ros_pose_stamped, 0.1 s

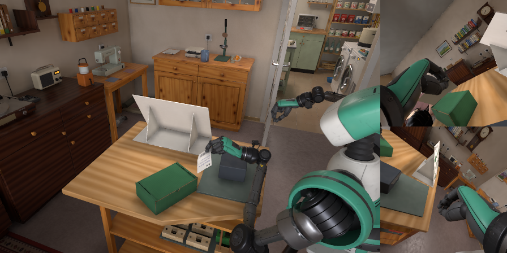R 459 -334 214, 24 8 -97, 93 27 25, 0, tips 15 41 124, 24 50 125, 6 50 124, -10 41 60, -22 41 54. L 547 76 178, 73 44 -53, -45 -28 -85, 0, tips 15 -42 123, 23 -52 125, 5 -52 125, -10 -43 56, -22 -42 51. Base. Camera 9 780 791, 59 -64 -49, -72 -69 3
right_pose: {position: {x: 0.4593, y: -0.3339, z: 0.2137}, orientation: {x: 0.593, y: 0.795, z: 0.106, w: 0.073}}
right_gripper: {position: 0.0000}
right_thumb: {thumb_x: 0.0149, thumb_y: 0.0414, thumb_z: 0.1236}
right_index: {index_x: 0.0239, index_y: 0.0499, index_z: 0.1250}
right_middle: {middle_x: 0.0061, middle_y: 0.0499, middle_z: 0.1245}
right_ring: {ring_x: -0.0097, ring_y: 0.0410, ring_z: 0.0603}
right_little: {little_x: -0.0215, little_y: 0.0406, little_z: 0.0545}
left_pose: {position: {x: 0.5467, y: 0.0764, z: 0.1779}, orientation: {x: -0.763, y: 0.427, z: -0.241, w: 0.422}}
left_gripper: {position: 0.0000}
left_thumb: {thumb_x: 0.0147, thumb_y: -0.0415, thumb_z: 0.1235}
left_index: {index_x: 0.0234, index_y: -0.0520, index_z: 0.1250}
left_middle: {middle_x: 0.0050, middle_y: -0.0521, middle_z: 0.1249}
left_ring: {ring_x: -0.0099, ring_y: -0.0428, ring_z: 0.0561}
left_little: {little_x: -0.0219, little_y: -0.0421, little_z: 0.0506}
base: {forward: 0.0000, left: 0.0000, turn_left: 0.000}

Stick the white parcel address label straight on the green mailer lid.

right_pose: {position: {x: 0.4593, y: -0.3343, z: 0.2138}, orientation: {x: 0.593, y: 0.795, z: 0.106, w: 0.073}}
right_thumb: {thumb_x: 0.0150, thumb_y: 0.0443, thumb_z: 0.1226}
right_index: {index_x: 0.0234, index_y: 0.0479, index_z: 0.1242}
right_middle: {middle_x: 0.0060, middle_y: 0.0485, middle_z: 0.1237}
right_ring: {ring_x: -0.0097, ring_y: 0.0403, ring_z: 0.0605}
right_little: {little_x: -0.0212, little_y: 0.0407, little_z: 0.0545}
left_pose: {position: {x: 0.5468, y: 0.0766, z: 0.1778}, orientation: {x: -0.763, y: 0.427, z: -0.240, w: 0.421}}
left_thumb: {thumb_x: 0.0163, thumb_y: -0.0544, thumb_z: 0.1184}
left_index: {index_x: 0.0221, index_y: -0.0443, index_z: 0.1218}
left_middle: {middle_x: 0.0051, middle_y: -0.0442, middle_z: 0.1205}
left_ring: {ring_x: -0.0101, ring_y: -0.0426, ring_z: 0.0561}
left_little: {little_x: -0.0214, little_y: -0.0417, little_z: 0.0509}
base: {forward: -0.0024, left: 0.0069, turn_left: 0.000}
